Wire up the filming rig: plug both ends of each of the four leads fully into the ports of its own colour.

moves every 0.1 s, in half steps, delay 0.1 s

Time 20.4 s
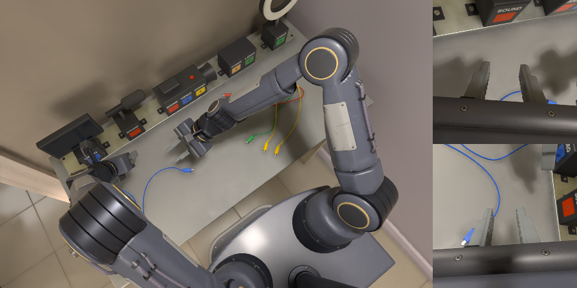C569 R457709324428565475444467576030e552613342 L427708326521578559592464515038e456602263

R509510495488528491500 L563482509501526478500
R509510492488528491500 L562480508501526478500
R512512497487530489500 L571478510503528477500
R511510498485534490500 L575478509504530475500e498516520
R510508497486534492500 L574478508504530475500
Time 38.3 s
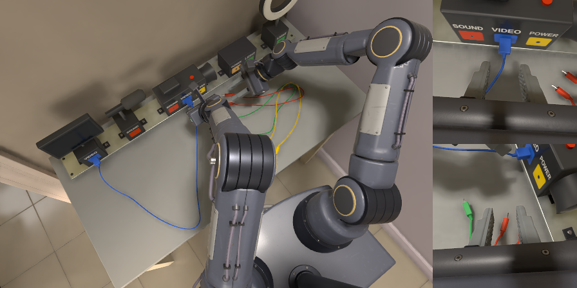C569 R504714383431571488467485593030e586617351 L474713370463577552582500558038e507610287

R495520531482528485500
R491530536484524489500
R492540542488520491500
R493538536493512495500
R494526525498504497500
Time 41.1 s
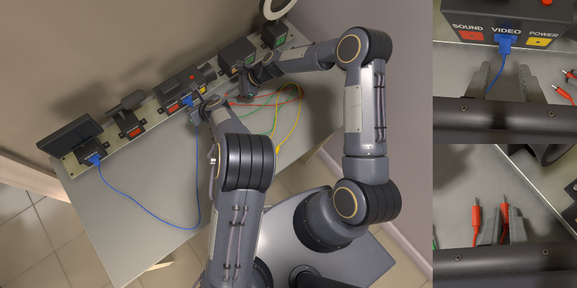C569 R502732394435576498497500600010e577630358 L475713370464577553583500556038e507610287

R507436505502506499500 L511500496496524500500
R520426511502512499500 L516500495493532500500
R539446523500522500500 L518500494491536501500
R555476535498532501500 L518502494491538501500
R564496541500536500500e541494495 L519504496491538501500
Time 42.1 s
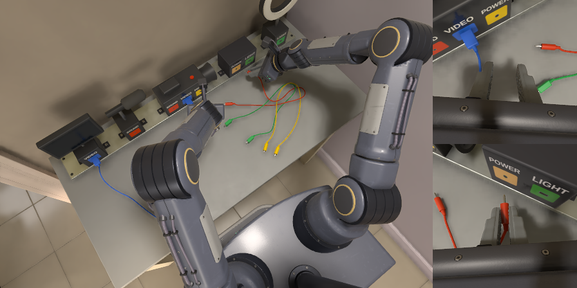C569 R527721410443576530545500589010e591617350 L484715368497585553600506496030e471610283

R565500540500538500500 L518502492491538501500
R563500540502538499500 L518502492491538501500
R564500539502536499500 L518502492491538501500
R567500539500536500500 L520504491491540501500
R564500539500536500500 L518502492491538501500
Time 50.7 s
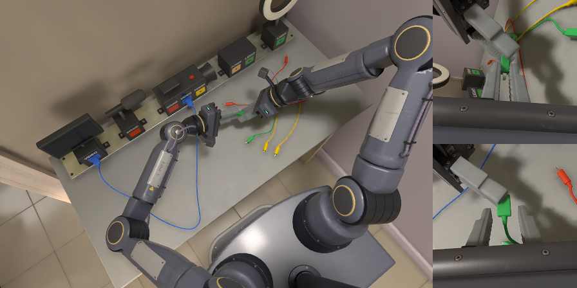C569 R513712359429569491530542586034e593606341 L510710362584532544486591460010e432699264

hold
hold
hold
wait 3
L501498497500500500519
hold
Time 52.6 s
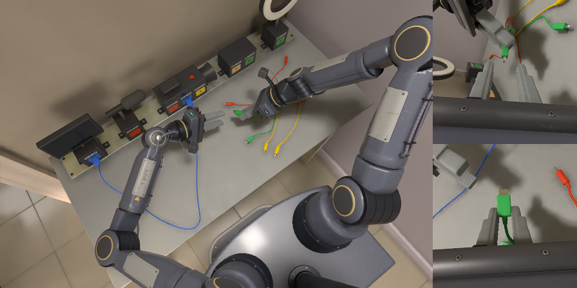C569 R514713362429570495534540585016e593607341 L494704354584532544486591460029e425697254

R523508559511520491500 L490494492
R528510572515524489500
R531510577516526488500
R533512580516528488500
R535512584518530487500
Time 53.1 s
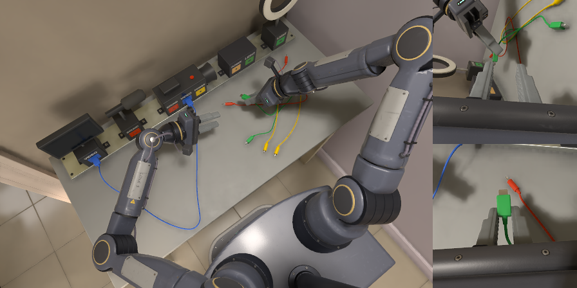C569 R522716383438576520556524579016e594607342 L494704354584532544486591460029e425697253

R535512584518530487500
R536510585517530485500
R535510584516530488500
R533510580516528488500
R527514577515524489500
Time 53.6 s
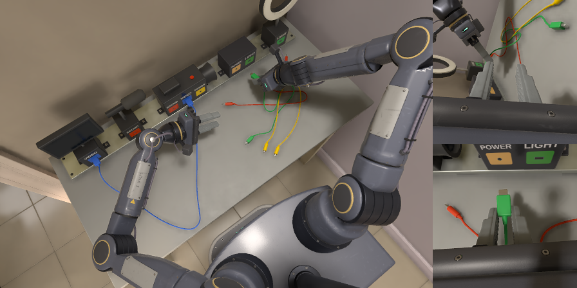C569 R530719403455578544575507565016e598614346 L494704354584532544486591460029e425697253

R509522571511518491500
R495528554509512495500
R490524534
R491514517
hold
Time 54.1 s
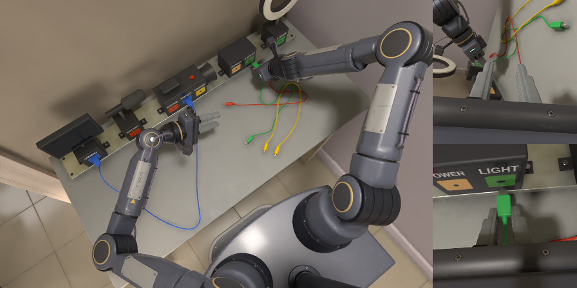C569 R530725416463576552581500558016e595623353 L494704354584532544486591460029e425697253

R499500498
hold
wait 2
R496498500
R490498503e472494503
R490498506e469492502
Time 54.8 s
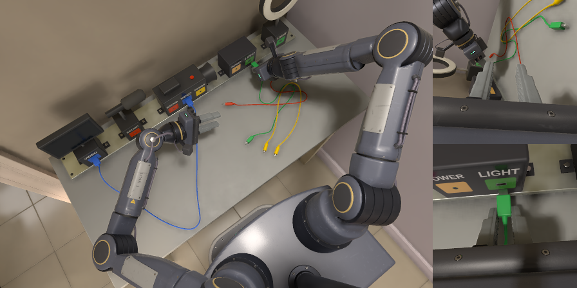C569 R528726417462576552581500558016e593623353 L494704354584532544486591460029e425697253

R492496507e476496502
R495498507e480498502
R492498507e480500502
R490494511e483502503
R490496511e483502503
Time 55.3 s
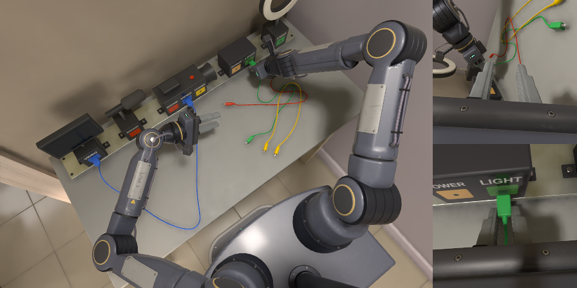C569 R527726419463577552581500558016e588622353 L494704353584532544486591460029e425697253

Re486502504
R492496510e493506504
Re498506504
hold
hold
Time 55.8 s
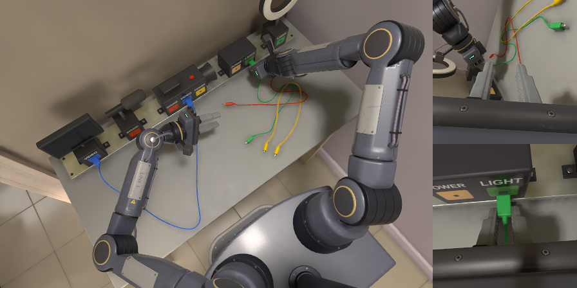C569 R527726419463577552581500558016e587621353 L494704353584532544486591460029e425697253

R488498514
R484498521
R483498522
R482498525
R483498522503500501500
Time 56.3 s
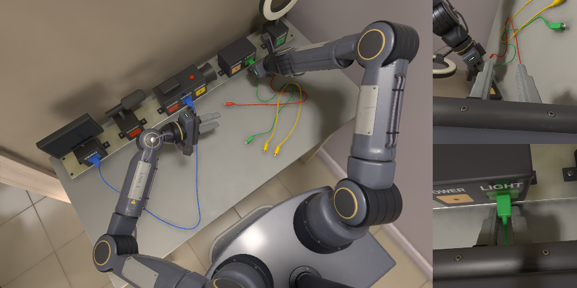C569 R526726420463577551581500558016e583621353 L494704353584532544486591460029e425697253

R483496522
hold
hold
hold
R493498509e525514506
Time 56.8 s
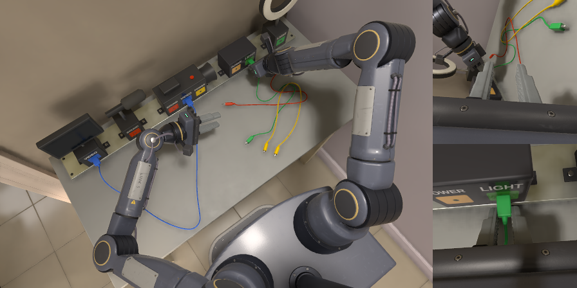C569 R526726420463578551581500558016e581620353 L494704353584532544486591460029e425697253

R502496496e551518507
R503496494e542514505
Re517508502
hold
hold
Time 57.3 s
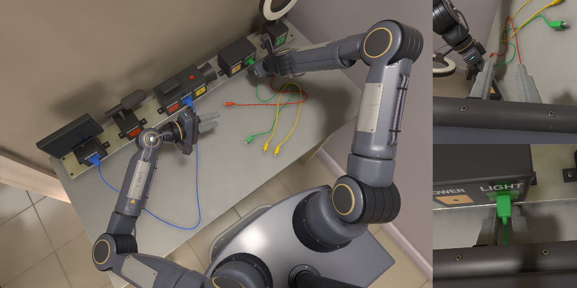C569 R526726420463577552581500558016e588623354 L494704354584532544486591460029e425697253

R501496495500500500518
R501496495
hold
hold
hold
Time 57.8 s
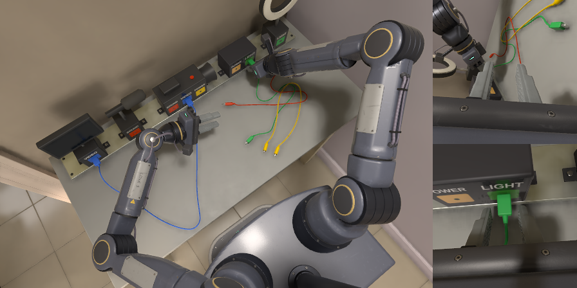C569 R527725419463577552581500558034e588622353 L494704353584532544486591460029e425697253

hold
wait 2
R506482490
R511464480500498500497
R513452467501490502500
R512454458500480500500
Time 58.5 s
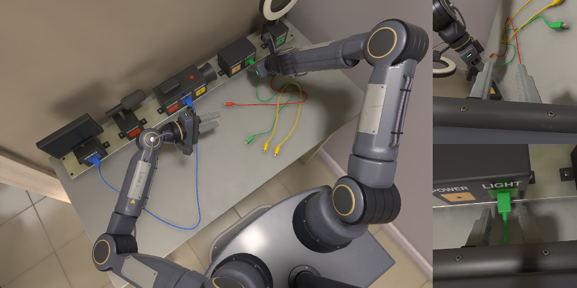C569 R528721417462577552581500559034e589616349 L494704354584532544486591460029e425697253

R508474454500470500500
R499490454500464500500
R499502454498462501500
R497500455498460501500
R499500454500462500500
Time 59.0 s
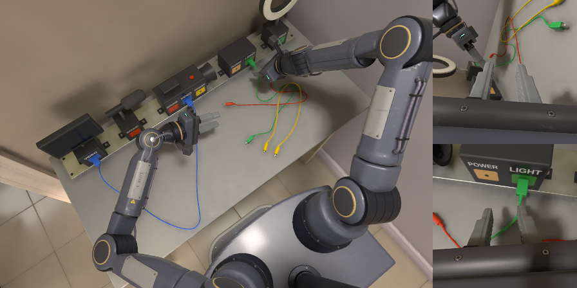C569 R529716406448577538560501580031e589609344 L494704354584532544486591460029e425697253

R500500456500462500500
R499500454501462502500
R500500456501462502500
R500498453500462500500
R501498455498462501500
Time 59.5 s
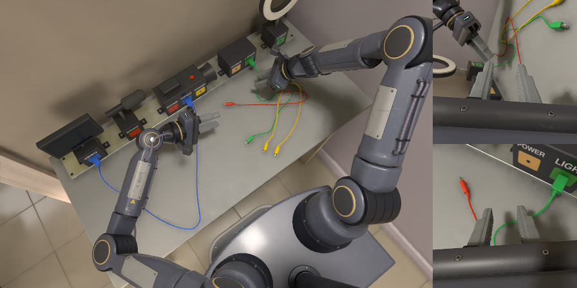C569 R529716394438576518528500596031e590609344 L494704354584532544486591460029e425697253

R501498455498462501500
R503500457500462500500
R501500455500462500500
R500500453500460500500
R502500452500460500500
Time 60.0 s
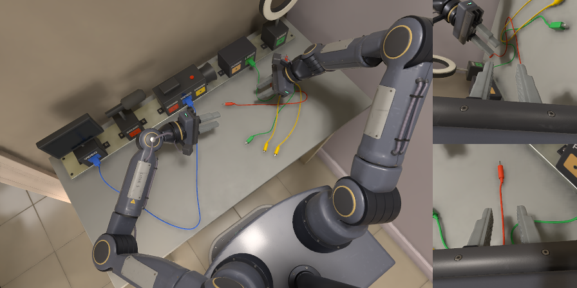C569 R529717381435576492489501599031e590609344 L494704354584532544486591460029e425697253

R503498454500462500500
R504498456498462501500
R504500456498462501500
R504500456501462502500
R504498456501462502500
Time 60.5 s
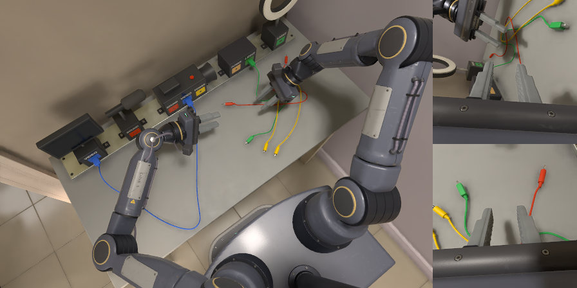C569 R530717371441576472458501591031e588610345 L494704354584532544486591460029e425697253

R504498456500462500500
R505500458500462500500
R507500457500462500500
R507500457498462501500
R507498457498462501500
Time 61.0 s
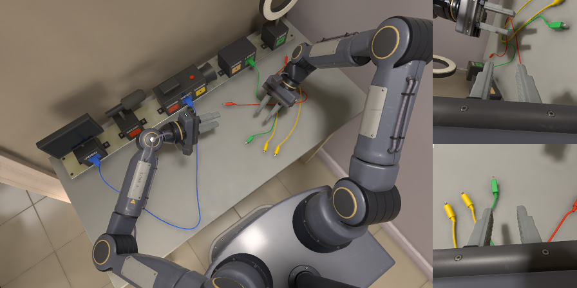C569 R532717358455575452427500568031e585611346 L494704354584532544486591460029e425697253

R507500457500462500500
R507500457500462500500
R508502454500462500500
R508516451500468500500
R509528444500474500500
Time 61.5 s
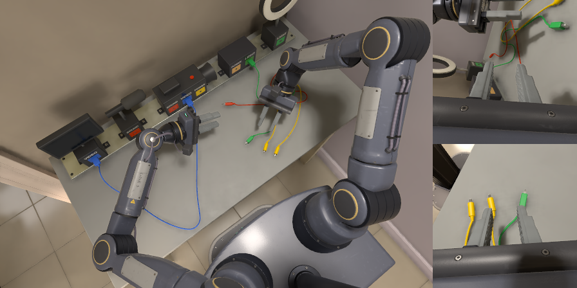C569 R534718347474575439408500540031e580612347 L494704354584532544486591460029e425697253

R507532452500484500500
R504526467
R503514485500498500500
hold
hold
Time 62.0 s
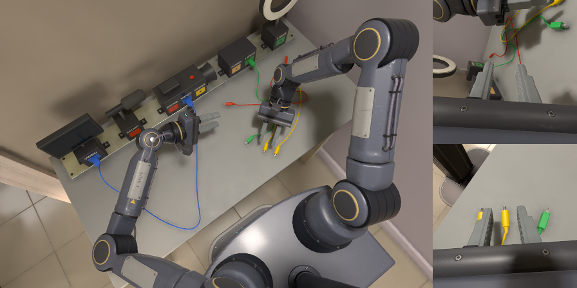C569 R535724340478575437406500533031e578614349 L494704354584532544486591460029e425697253

hold
R501510497
R500524496503500501500
R501538495
R501542495502502499500
R501534497
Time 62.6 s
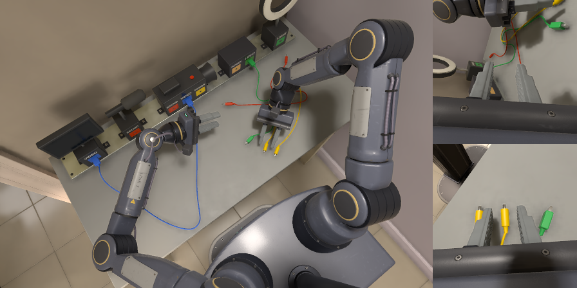C569 R535730339478575438406500533031e577618352 L494704354584532544486591460029e425697253

R502524499
R502512499
hold
R499502498502500499469
hold
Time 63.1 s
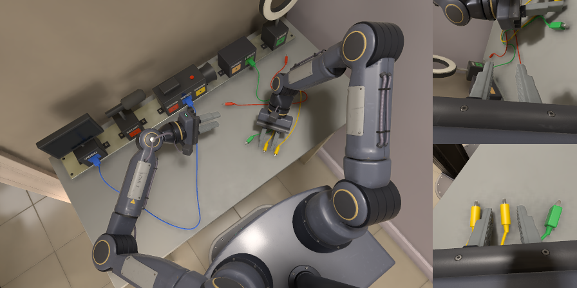C569 R535734339478576438406500534031e576620353 L494704353584532544486591460029e425697253

hold
hold
hold
hold
hold
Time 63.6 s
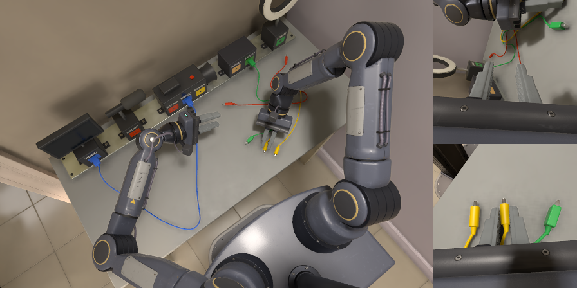C569 R534734339478576439406500534011e576620353 L494704354584532544486591460029e425697253

hold
R502482496
R501460497500500500500
R496434505501506502500
R494424513500516500500
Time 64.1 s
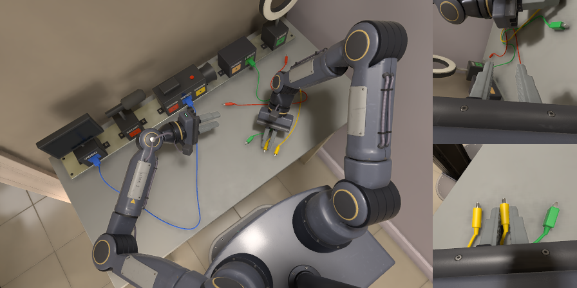C569 R534729339478576439406500534011e578614349 L494704354584532544486591460029e425697253

R491448524500526500500
R489478532498534501500
R487494538500538500500
R487498538500540500500
R486498536500540500500
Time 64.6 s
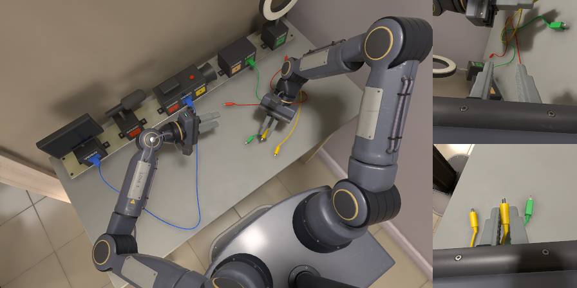C569 R531720347462576447419500559011e583610345 L494704354584532544486591460029e425697253

R487498538500540500500
R487498538502538499500
R487498538502540499500
R489498537500538500500
R488496539501538502500e519502501
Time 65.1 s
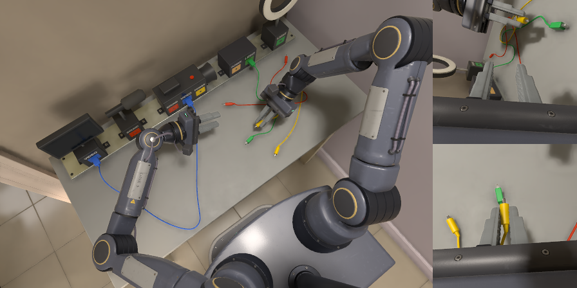C569 R528720358446576465446501584011e586609345 L494704354584532544486591460029e425697253

R488498539501538502500
R490498538500540500500
R491498536500538500500
R490496538502540499500
R491496540502540499500
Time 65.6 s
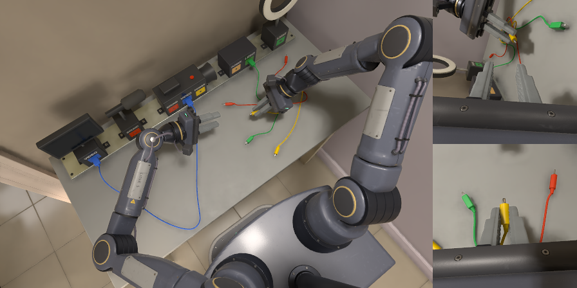C569 R525719368437576485478501598011e590609344 L494704354584532544486591460029e425697253

R491496540500538500500
R493498539500538500500
R493498539502540499500
R493498539502538499500
R493496539500538500500
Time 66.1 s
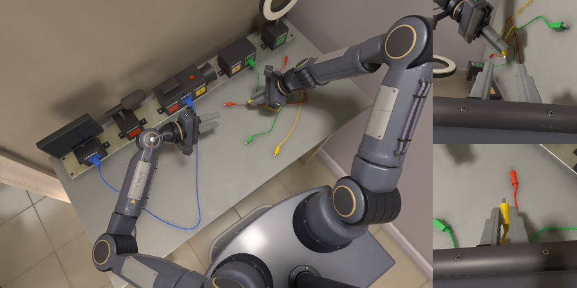C569 R522719380437577511517500598011e591609344 L494704354584532544486591460029e425697253

R494498538500538500500
R493496536502538499500
R494496538503538501500
R494498538500540500500
R497498539500540500500
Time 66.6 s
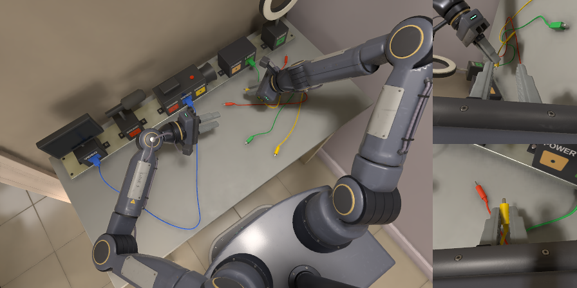C569 R521719390444577531548500588011e598614347 L494704354584532544486591460029e425697253

R494496538500538500500
R498496540503538501500
R493498539503538501500
R489508544502534499500
R481518546500526500500
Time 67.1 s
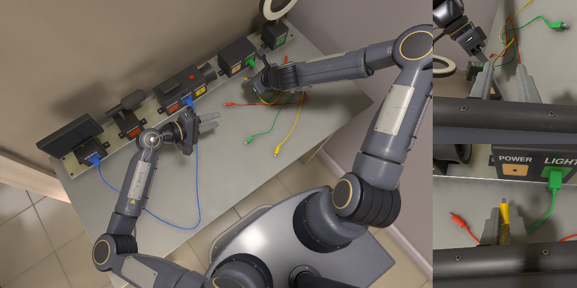C569 R519719401458577549575500566011e602627353 L494704354584532544486591460029e425697253

R482522536500516500500
R486520524
R490510511
R497502502
hold
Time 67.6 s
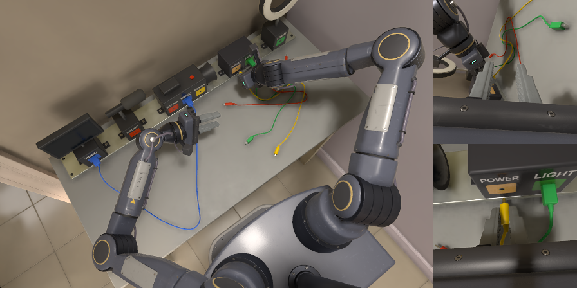C569 R516724409463577552581500558011e597633357 L494704354584532544486591460029e425697253

hold
R497496502
R491494508
R489496509
R492498507
R495498507
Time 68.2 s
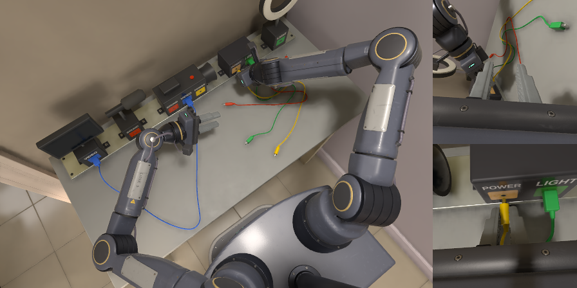C569 R514723410463577552581500558011e595633357 L494704354584532544486591460029e425697253

R495498507
R493496509
R490496511
hold
hold
